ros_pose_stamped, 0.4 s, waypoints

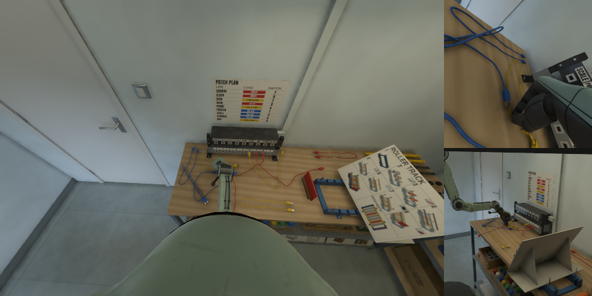R 656 26 20, 20 -28 -94, 82 58 0, 0, tips 19 50 148, 23 62 150, 8 52 82, -13 48 73. Base. Head 2 51. Camera 106 3 944, 63 3 -78, 4 -100 0
pose: {position: {x: 0.6557, y: 0.0260, z: 0.0199}, orientation: {x: 0.453, y: 0.874, z: -0.079, w: 0.157}}
gripper: {position: 0.0000}
thumb: {thumb_x: 0.0189, thumb_y: 0.0500, thumb_z: 0.1480}
index: {index_x: 0.0225, index_y: 0.0621, index_z: 0.1504}
middle: {middle_x: 0.0082, middle_y: 0.0525, middle_z: 0.0816}
ring: {ring_x: -0.0134, ring_y: 0.0485, ring_z: 0.0733}
base: {forward: 0.0000, left: 0.0000, turn_left: 0.000}
head: {pan: 0.042, tilt: 0.890}

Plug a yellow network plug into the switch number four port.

pose: {position: {x: 0.6378, y: 0.0236, z: 0.0167}, orientation: {x: 0.453, y: 0.875, z: -0.083, w: 0.151}}
thumb: {thumb_x: 0.0220, thumb_y: 0.0732, thumb_z: 0.1383}
index: {index_x: 0.0272, index_y: 0.0358, index_z: 0.1385}
middle: {middle_x: 0.0082, middle_y: 0.0536, middle_z: 0.0760}
ring: {ring_x: -0.0135, ring_y: 0.0504, ring_z: 0.0684}
base: {forward: -0.0002, left: 0.0000, turn_left: 0.000}
